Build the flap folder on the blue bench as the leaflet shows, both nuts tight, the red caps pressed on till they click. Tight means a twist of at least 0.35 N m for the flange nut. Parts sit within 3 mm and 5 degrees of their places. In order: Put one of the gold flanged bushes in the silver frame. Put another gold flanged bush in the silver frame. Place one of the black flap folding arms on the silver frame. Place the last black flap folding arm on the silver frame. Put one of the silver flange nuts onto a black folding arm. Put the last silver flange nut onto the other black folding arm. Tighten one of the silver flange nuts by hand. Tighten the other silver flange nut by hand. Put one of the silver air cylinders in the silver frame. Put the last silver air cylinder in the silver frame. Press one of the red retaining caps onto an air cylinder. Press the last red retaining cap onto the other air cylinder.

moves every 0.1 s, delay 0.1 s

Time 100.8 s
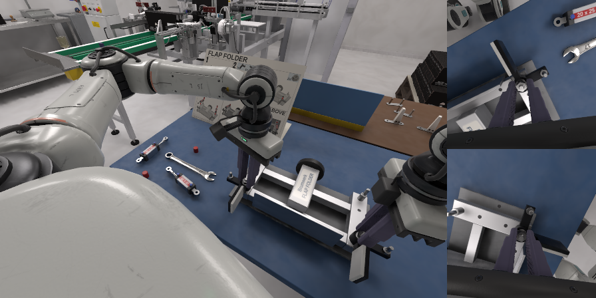C543 R573604296500600500465500406031e601548228 L514604333500600500436500577030e440538350

hold
hold
hold
R500493499 L500492500
R501484498500499500540 L498484501500498500518
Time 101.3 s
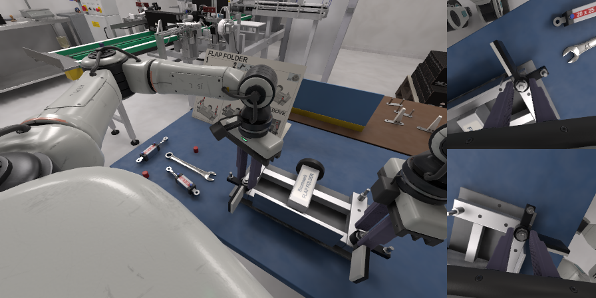C543 R573604296500600500465500406030e601547228 L514604333500600500437500577030e440538350

R507475491501496499500e507479492 L490482505500489500500
R515470482502494498500e512473481 L482484510500479500500e480491495
R521471473503491497500e516480471 L477489512500473500500
R527475467503488495500e517479462 L475494513500471501500
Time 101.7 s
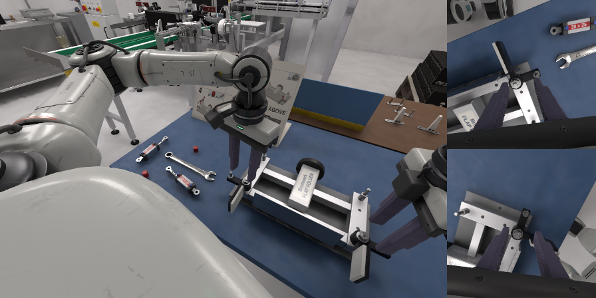C543 R578592291503600503471503404069e606538219 L508596336501600500421500561048e432534348

R530479464502487494500e516478456 L474499514500470501500
R531482463502487495500e513485454 L474501515500470500500
R531486462502487495500 L474501514500470500500
R532489461502486494500 L474502514500469500500
